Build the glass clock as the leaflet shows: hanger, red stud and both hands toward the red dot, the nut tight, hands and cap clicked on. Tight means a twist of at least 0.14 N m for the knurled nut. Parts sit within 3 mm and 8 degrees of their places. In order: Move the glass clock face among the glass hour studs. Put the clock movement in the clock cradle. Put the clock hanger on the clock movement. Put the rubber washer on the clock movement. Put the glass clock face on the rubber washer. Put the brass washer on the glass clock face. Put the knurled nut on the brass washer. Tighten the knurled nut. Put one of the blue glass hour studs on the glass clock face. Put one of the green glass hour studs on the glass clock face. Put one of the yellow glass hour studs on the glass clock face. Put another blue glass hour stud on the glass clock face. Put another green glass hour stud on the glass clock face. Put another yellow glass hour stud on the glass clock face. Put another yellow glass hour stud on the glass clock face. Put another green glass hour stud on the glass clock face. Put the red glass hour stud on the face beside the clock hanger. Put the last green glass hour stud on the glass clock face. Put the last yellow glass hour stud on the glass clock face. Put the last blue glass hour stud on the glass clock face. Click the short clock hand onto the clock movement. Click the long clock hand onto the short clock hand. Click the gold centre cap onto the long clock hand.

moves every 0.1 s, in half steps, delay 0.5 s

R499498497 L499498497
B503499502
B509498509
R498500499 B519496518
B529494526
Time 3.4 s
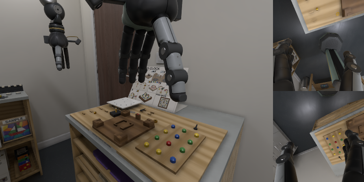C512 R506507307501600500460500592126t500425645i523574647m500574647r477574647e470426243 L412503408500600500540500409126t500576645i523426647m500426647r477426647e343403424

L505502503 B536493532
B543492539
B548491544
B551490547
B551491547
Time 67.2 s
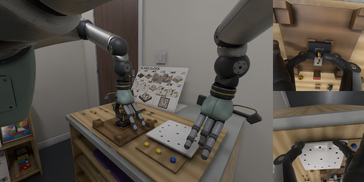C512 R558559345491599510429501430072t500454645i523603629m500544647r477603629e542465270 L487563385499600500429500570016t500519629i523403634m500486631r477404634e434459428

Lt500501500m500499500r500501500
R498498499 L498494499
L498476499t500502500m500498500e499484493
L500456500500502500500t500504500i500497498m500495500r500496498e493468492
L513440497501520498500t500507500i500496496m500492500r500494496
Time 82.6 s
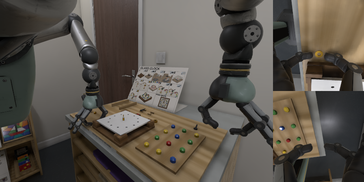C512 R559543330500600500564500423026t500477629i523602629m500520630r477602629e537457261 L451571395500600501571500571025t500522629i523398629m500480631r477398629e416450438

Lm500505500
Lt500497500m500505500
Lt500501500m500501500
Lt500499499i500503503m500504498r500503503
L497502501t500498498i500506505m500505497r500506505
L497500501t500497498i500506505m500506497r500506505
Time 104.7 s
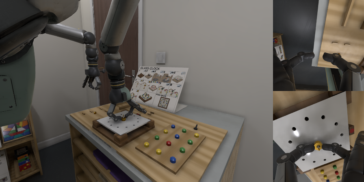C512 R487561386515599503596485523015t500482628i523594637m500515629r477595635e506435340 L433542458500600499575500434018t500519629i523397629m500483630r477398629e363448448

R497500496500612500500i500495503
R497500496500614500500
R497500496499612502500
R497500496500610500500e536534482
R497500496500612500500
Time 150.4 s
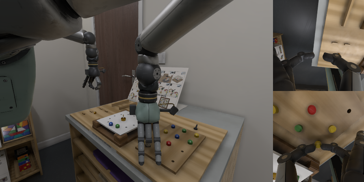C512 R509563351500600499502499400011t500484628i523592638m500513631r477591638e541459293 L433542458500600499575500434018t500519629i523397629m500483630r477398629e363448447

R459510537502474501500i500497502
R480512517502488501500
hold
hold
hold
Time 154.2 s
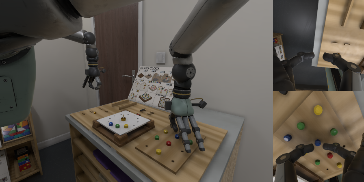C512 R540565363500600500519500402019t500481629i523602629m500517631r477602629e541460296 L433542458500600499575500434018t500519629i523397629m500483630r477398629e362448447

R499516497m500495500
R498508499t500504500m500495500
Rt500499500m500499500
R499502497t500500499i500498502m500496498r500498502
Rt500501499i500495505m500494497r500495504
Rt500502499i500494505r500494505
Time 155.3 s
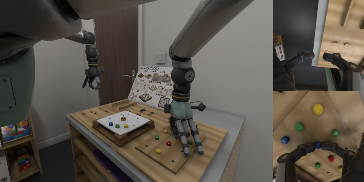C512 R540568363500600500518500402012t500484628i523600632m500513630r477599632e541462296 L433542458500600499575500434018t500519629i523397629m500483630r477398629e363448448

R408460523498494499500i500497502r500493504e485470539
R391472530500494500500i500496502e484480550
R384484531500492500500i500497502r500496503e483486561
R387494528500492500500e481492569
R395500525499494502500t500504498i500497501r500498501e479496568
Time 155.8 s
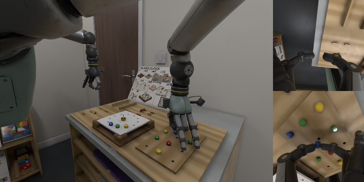C512 R536561364500600500519500402011t500484629i523590639m500512630r477589639e540457297 L433542458500600499575500434018t500519629i523397629m500483630r477398629e362448447

R424508518499496502500i500499500r500499500
R454512511i500499500
R480508503502498501500i500497501m500495498
hold
R500500496
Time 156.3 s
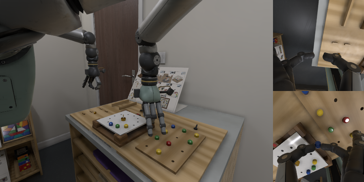C512 R504556372500600499525499403011t500484629i523586641m500512630r477583643e535453313 L433542458500600499575500434018t500519629i523397629m500483630r477398629e363448448

hold
hold
hold
R501500498
R501502498
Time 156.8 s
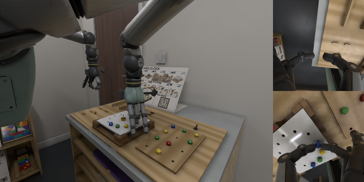C512 R498558374500600499527499404011t500484629i523582643m500513631r477582643e533454317 L433542458500600499575500434018t500519629i523397629m500483630r477398629e363448447

R499506497
R499510497
R499510497
R499506497
R499502497
hold
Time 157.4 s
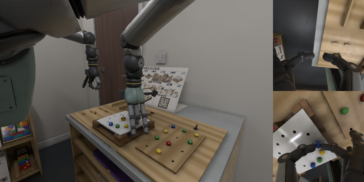C512 R498559374500600500527500404011t500484629i523582643m500513631r477583643e533454317 L433542458500600499575500434018t500519629i523397629m500483630r477398629e362448447

hold
Rt500502499m500497499
R499498497t500501500m500499500
Rt500499500m500501500
R502496496
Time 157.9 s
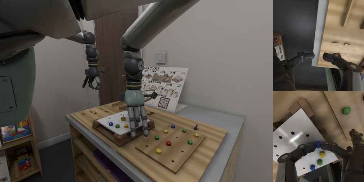C512 R498561374500600500527500404011t500484629i523582643m500513631r477583643e534455318 L433542458500600499575500434018t500519629i523397629m500483630r477398629e363448447

R507484495t500498500m500502500
R521472490500498500500t500497500i500509495m500504500r500508495
R555474476500494500500i500512493r500512492
R589482462500492500500i500512492r500515490
R607492453500490500500i500510493r500512492e520496420
R615498450500488500500i500508494r500508494
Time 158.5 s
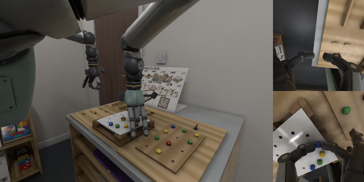C512 R498560374500600499527499404012t500484629i523582643m500513631r477583643e534455317 L433542458500600499575500434018t500519629i523397629m500483630r477398629e363448447

R614506452500488500500r500504496
R611512453500490500500i500504497r500502498
R603522456500490500500i500503497r500502498
R594532460501490498500i500503498e514536464
R561536473501494498500e512536481
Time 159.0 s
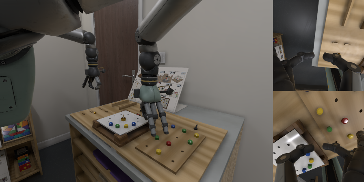C512 R519555366500600500533500406018t500481629i523596634m500517631r477599632e538453299 L433542458500600499575500434018t500519629i523397629m500483630r477398629e362448447

R530536484
R507520495
R498504499
R497498501
hold
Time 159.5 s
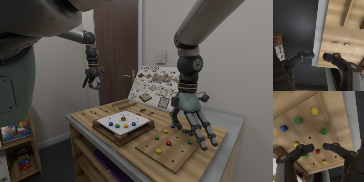C512 R547561355500600500542500409018t500481629i523603629m500517631r477602629e542460286 L433542458500600499575500434018t500519629i523397629m500483630r477398629e362448447

hold
hold
R498508499t500504500m500496500
R498518499t500505500m500495500
R499516497m500495500
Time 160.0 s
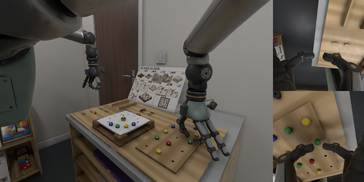C512 R549565354500600500542500409019t500481629i523603629m500517631r477602629e542462286 L433542458500600499575500434018t500519629i523397629m500483630r477398629e362448447

R499508497t500504500m500495500
R499502497t500499499m500498499
Rt500501499i500498502m500495498r500499502
R499504497t500502498i500494505m500495497r500496503
R498502499i500492506r500494505
R498492499i500493505r500494505
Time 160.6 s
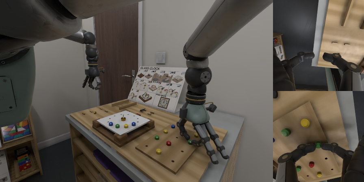C512 R549568354500600500542500409011t500484629i523603629m500513631r477602629e543463287 L433542458500600499575500434018t500519629i523397629m500483630r477398629e363448447

R496482500500498500500i500494505r500494505
R486464506t500503499i500493504r500494505
R467452517500498500500i500493504r500493505
R431452539498496499500r500493504
R399464559498494499500i500494503r500494504
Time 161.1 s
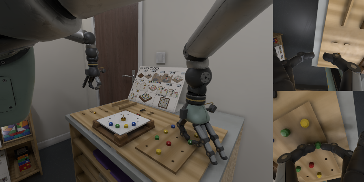C512 R549568354500600500542500409011t500484628i523595635m500513630r477597633e542463287 L433542458500600499575500434018t500519629i523397629m500483630r477398629e363448447

R383474568500494500500i500495503r500495503e484480586
R379484571500494500500r500495503e480484593
R379492571500494500500r500497501e474488601
R387500564499494502500e471496597
R418508546501496503500m500495499r500499501e475502572
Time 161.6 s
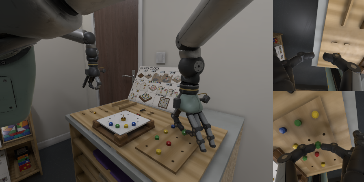C512 R535558362501600500545499411011t500484629i523586640m500512630r477588640e541458294 L433541458500600500575500434018t500519629i523397629m500483630r477398629e363448447

R448514527502496501500e485512548
R477510511502498501500e493510523
Rt500504498r500499500
R499498497m500494497r500501499
hold
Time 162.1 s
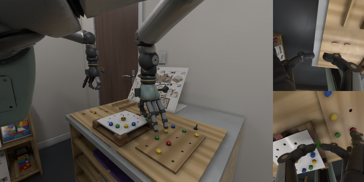C512 R505557379500600499550499413011t500484629i523583643m500512630r477583642e534455318 L432542459500600499575500434018t500519629i523397629m500483630r477398629e363448448

Rr500499500
R502502496
R502506496
R500510496
R499510497
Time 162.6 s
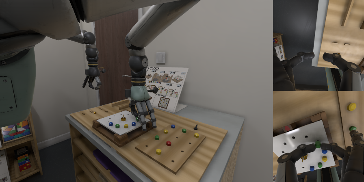C512 R502558381500600499551499414011t500484629i523583643m500512631r477583643e533456321 L433542458500600499575500434018t500519629i523397629m500483630r477398629e363448447

R499508497
R499504497
hold
hold
Rt500503499m500496498
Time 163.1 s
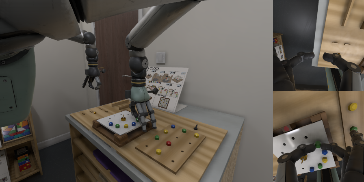C512 R502560381500600500551500414011t500484629i523583643m500512631r477581643e533457321 L433542458500600499575500434018t500519629i523397629m500483630r477398629e362448447

Rt500501500m500499500
R500498496t500499500m500501500
R500494496
R502480496t500498500m500502500
R512468495t500496500i500508495m500505500r500509495
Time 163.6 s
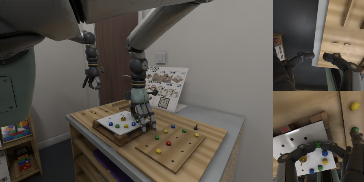C512 R502561381500600500551500414011t500484629i523583643m500512631r477581643e533458321 L433542458500600499575500434018t500519629i523397629m500483630r477398629e362448447

R550484481500496500500t500497500i500513492r500513492
R591508466500494500500t500499500i500515490r500513492
R613524458500492500500i500512492r500511493
R608528460500490500500i500508494m500500499r500508494
R580532471500490500500r500506495
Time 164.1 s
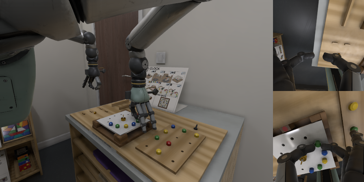C512 R503558381500600500551500414013t500483629i523583643m500514631r477582643e533456319 L433542458500600499575500434018t500519629i523397629m500483630r477398629e362448447

R539530484i500502498e507512490
R515518492501498498500
Rr500504496
hold
hold
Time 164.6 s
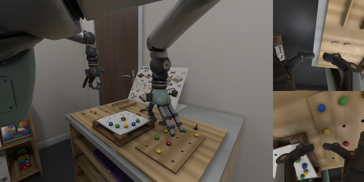C512 R529563372500600499557500418018t500481629i523602630m500517631r477599633e539460306 L433542458500600499575500434018t500519629i523397629m500483630r477398629e362448447

R498510499t500502500m500499500
R498518499t500505500m500495500
R498516499
R498508499t500504500m500495500
Rt500499500m500498500
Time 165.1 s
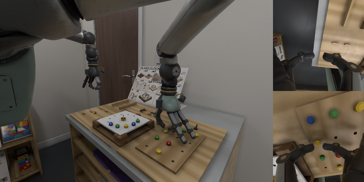C512 R531565371500600500558500419018t500481629i523602629m500517630r477599633e539460305 L433542458500600499575500434018t500519629i523397629m500483630r477398629e362448448

Rt500500499i500499501m500497498r500503497
Rt500502498i500494505m500495497r500500499
R499500497r500497502
R499492497i500494505r500497503
R496480498i500494505r500498501
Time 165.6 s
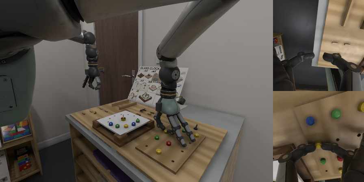C512 R531568372501600500558499419011t500485629i523602629m500514631r477599633e540462306 L433542458500600499575500434018t500519629i523397629m500483630r477398629e363448448

R489464504i500493505r500499500
R476450512500498500500i500493505r500498501
R444452535500494500500r500494504
R414460555500492500500i500496503r500493504
R399476563498492499500
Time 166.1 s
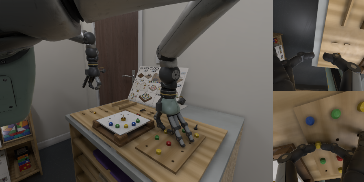C512 R531567372500600500558499419011t500484628i523596634m500513630r477593637e540461306 L433542458500600499575500434018t500519629i523397629m500483630r477398629e363448448

R401492562500492500500e461492586
R426506545500494500500i500502499r500497501
R453512526502496501500
R483510507502498501500i500503498r500498501
R496504500
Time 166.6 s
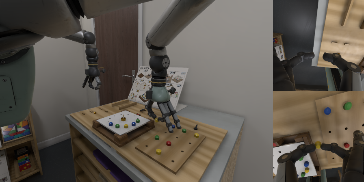C512 R517556381501600500561499421011t500484628i523589640m500513630r477586641e534455317 L433542458500600500575500434018t500519629i523397629m500483630r477398629e363448448

hold
hold
hold
R499500497
R502504496
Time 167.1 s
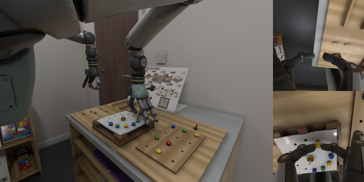C512 R502558390501600500565499424011t500484629i523590639m500513630r477582643e529456327 L433542458500600499575500434018t500519629i523397629m500483630r477398629e363448448

R502508496
R501510498
R499508497
R499504497
hold
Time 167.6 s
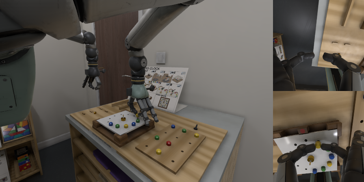C512 R502559390501600500565499424011t500484629i523591639m500513630r477582643e529456327 L432542458500600499575500434018t500519629i523397629m500483630r477398629e363448448

hold
Rm500496499
R499496497t500501500m500498500
Rt500499500m500500499
R499494497m500501500
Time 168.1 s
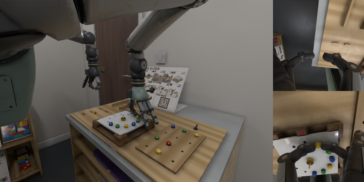C512 R502561390501600500565499424011t500484629i523591639m500513630r477582643e529457328 L433542458500600499575500434018t500519629i523397629m500483630r477398629e363448448

R500478496t500499500m500502500
R504462488500502500500t500497500i500503498m500504500r500506497
R515468454500514500500i500506495m500503500r500512493
R528482413500526500500t500498500i500505496r500515490
R536494388500532500500i500504497m500501501r500513491
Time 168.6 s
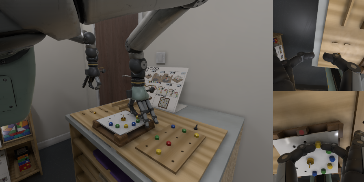C512 R502560390501600500565499424012t500484629i523591639m500513630r477582643e529457328 L433542458500600499575500434018t500519629i523397629m500483630r477398629e363448448

R538502380500536500500i500505496m500501501r500509493e535504390
R536510384500536500500i500510492r500506496
R534514389499534502500i500508493
R533526391497532501500
R529534403498528499500
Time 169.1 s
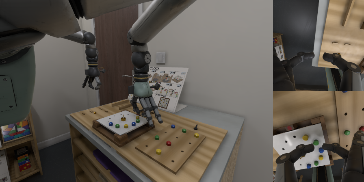C512 R508554374501600500552500414017t500481629i523593637m500516630r477596634e536455311 L433542458500600499575500434018t500519629i523397629m500483630r477398629e363448448

R520540434500520500500i500504497r500501499
R510538467500510500500r500502498e504520475
R501522489498504499500i500502498
hold
hold
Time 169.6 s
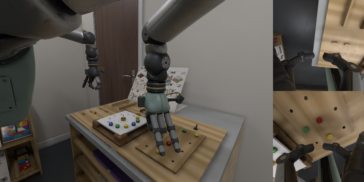C512 R517560345500600500523500403018t500481629i523600632m500517631r477601631e542461281 L433542458500600499575500434018t500519629i523397629m500483630r477398629e362448447

hold
hold
hold
R498510499t500504500m500496500r500502498
R498520499t500505500m500495500
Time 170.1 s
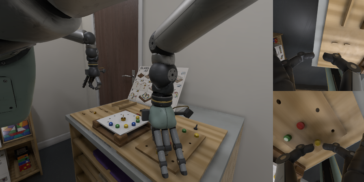C512 R518565341500600499518499402018t500481629i523603629m500517631r477601631e542464278 L433542458500600499575500434018t500519629i523397629m500483630r477398629e363448447

R500516500m500495500
R499508497t500501500m500495500
R499504497t500499500m500499500
Rt500501499i500497503m500496498r500500499
Rt500503498i500494505m500495497r500497503
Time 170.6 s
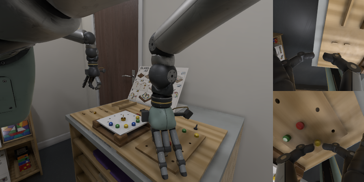C512 R518568341500600499518499402013t500483629i523603629m500514631r477601631e543465279 L433542458500600499575500434018t500519629i523397629m500483630r477398629e363448447

Ri500494505m500496498r500495504
R499492497i500494505r500495504
R498482499t500502499i500494505r500496503
R494466504500502500500t500503499i500494505m500495498r500496503
R484454510500506500500
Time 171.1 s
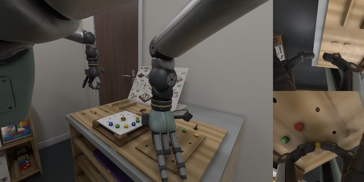C512 R518568341500600500518500402011t500484628i523600631m500513630r477598633e543466279 L433542458500600499575500434018t500519629i523397629m500483630r477398629e363448447

R461448529500516500500
R436450551500526500500
R422462566500532500500e486460598
R415472571500536500500
R409482573500536500500
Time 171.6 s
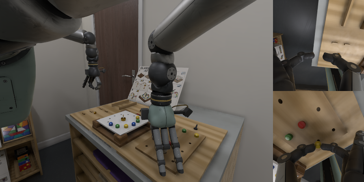C512 R517562342500600500516500401011t500484629i523592638m500512630r477592638e542462279 L433542458500600499575500434018t500519629i523397629m500483630r477398629e363448447

R411490569499536502500
R414496568501536503500
R414502568502536501500e458500604
R417508566502536501500e451506601
R423516560502532501500e452516590
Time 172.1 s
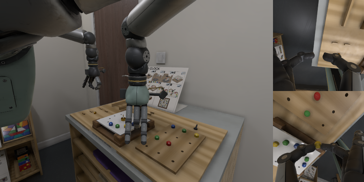C512 R496553359500600499487499401011t500484629i523591639m500512630r477591638e537454305 L433542458500600499575500434018t500519629i523397629m500483630r477398629e363448447

R446524540502522501500
R472524520502512501500
R491514504
hold
R501500498
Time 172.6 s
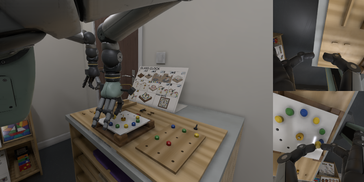C512 R474555378500600499455499411011t500484629i523591639m500512630r477591638e525455333 L432542458500600499575500434018t500519629i523397629m500483630r477398629e363448447

hold
hold
R502502496
R502506496
R502508496
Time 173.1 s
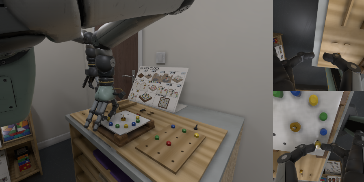C512 R470558381499600500451500413011t500484629i523591639m500512630r477591638e523458338 L433542458500600499575500434018t500519629i523397629m500483630r477398629e363448447

R500510496
R499510497
hold
R499500497
hold
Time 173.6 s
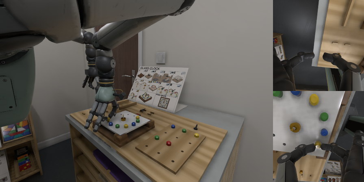C512 R470560381499600500451500413011t500484629i523591639m500512630r477591638e523458338 L433542458500600499575500434018t500519629i523397629m500483630r477398629e363448447

hold
Rt500502499m500497499
R499498497t500501500m500499500
Rt500499500m500501500
R502494496
R507482495500502500500t500498500m500502500
R519468489500506500500t500497500i500505496m500504500r500505497
R553466475500514500500t500498500i500507495r500507495
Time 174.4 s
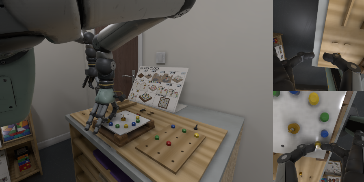C512 R470561381499600500451500413011t500484629i523591639m500512630r477591638e523459338 L433542458500600499575500434018t500519629i523397629m500483630r477398629e363448447

R587472461500522500500i500507494m500503500r500508493
R608484451500526500500i500507494r500507494e552492401
R615496450500528500500i500506495e536478402
R613506450500528500500e530486405
R608512451500528500500r500502498e528506413
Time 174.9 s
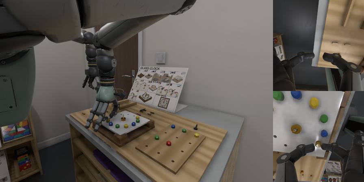C512 R473557380500600500448500415016t500482629i523593637m500515630r477594637e526456332 L432542459500600499575500434018t500519629i523397629m500483630r477398629e363448447

R601526455498528499500
R592540459498524499500
R561544473501514498500
R529540488501508498500
R506524496e505522503
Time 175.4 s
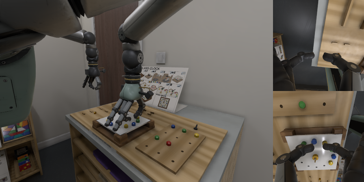C512 R502555368499600500428499430019t500481629i523602629m500517630r477601630e537454305 L433542458500600499575500434018t500519629i523397629m500483630r477398629e363448448

Re503514504
hold
hold
R499498497
hold
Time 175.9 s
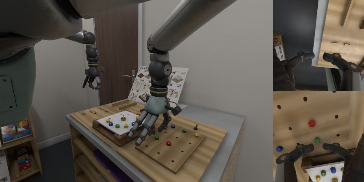C512 R520565361499600500418499442019t500481629i523602629m500517630r477603629e541462297 L433542458500600499575500434018t500519629i523397629m500483630r477398629e363448447

R499504497t500504500m500497500
R499514497t500505500m500495500
R498518499t500505500
R498512499t500504500m500495500
R499506497t500498500m500495500
Rt500500499m500497499r500499501
